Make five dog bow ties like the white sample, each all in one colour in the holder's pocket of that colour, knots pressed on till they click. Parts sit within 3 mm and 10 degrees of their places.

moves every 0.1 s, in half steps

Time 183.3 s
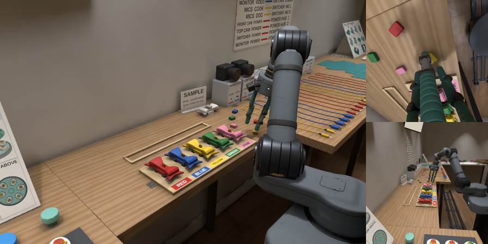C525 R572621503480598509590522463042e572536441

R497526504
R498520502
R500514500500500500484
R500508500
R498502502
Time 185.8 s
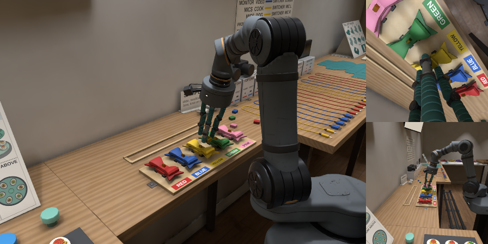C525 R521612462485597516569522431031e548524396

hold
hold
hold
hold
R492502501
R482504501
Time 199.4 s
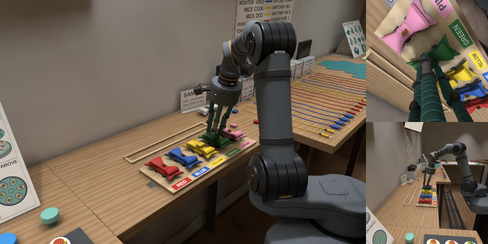C525 R530617477485598516569522431032e549527409

R500506500500500502509
hold
hold
R500498500
R500484500
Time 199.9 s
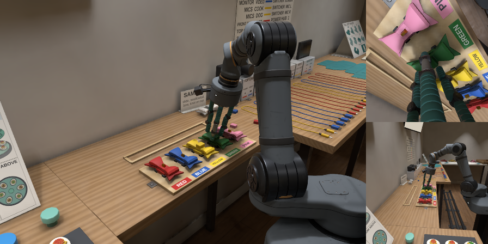C525 R530617477484598515569522431040e550527409

R504468503502498498500
R517462517501492496503
R535470532501484492500
R554488554502474488500
R566504566502466486500
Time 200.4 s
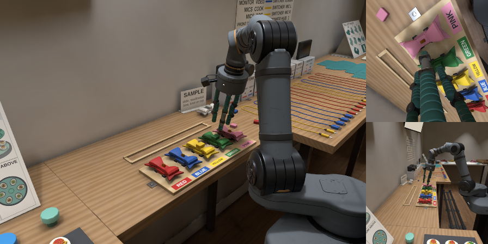C525 R539610485489598515580518443043e551527414

R573512572503464484500
R573514572503466484500
R571512569505466485500
R573510570505466485500
R573510572505466485500
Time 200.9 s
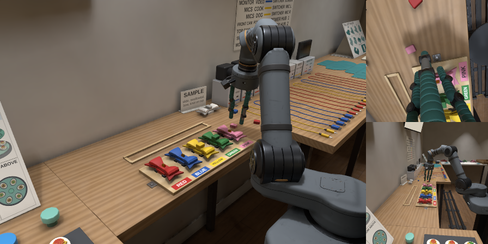C525 R558613504498599515596506473043e558532432

R571512571505466485500
R566512564505466485500
R562510562505466485500
R564512562505468485500
R562516564504472487500
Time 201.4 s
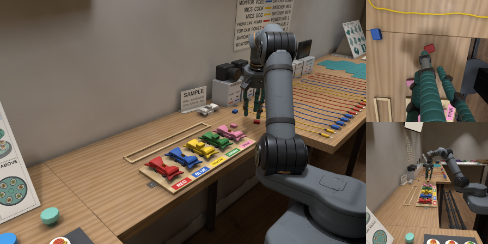C525 R576617522507598519600493504043e566538448

R548514549504480490500
R531510532503486494500
R514504515
hold
hold
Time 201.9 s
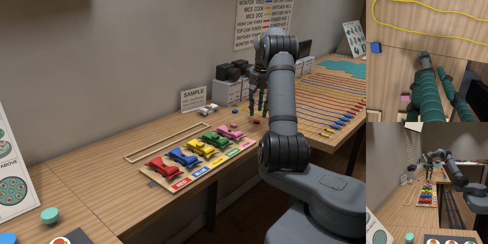C525 R582619528508598521599489512043e570541454

hold
R498510500
R498520500
R500526500
R500526500
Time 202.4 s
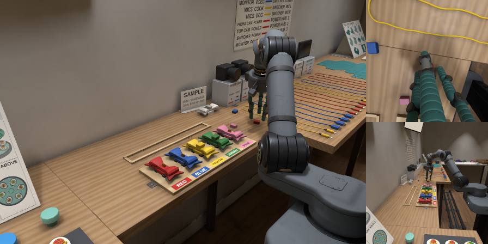C525 R582623528508597521599489512043e570542454

R500522502e494514499
R500516502502498500483
hold
R502502500500500498500
R502500502
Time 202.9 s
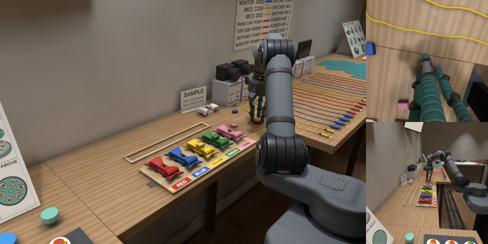C525 R582626528509597521599488513032e569544454

hold
hold
R500500500500500500494
hold
hold
R500484500
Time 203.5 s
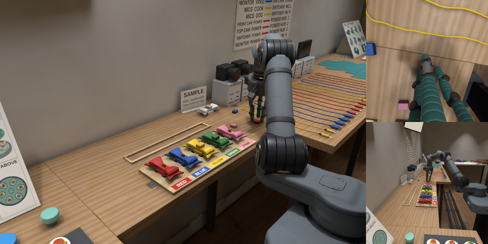C525 R582626528509597521598488513031e569544454

R498466498
R488446488500498502500
R472438473500494502500
R453454453500484500500
R434480438498476498500
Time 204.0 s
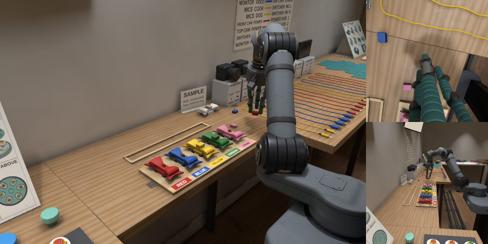C525 R576613523507597522598489518031e566537447

R425494430498472498500
R421496427498472500500
R422498424498474500500
R422498424498474500500
R422496425498472500500
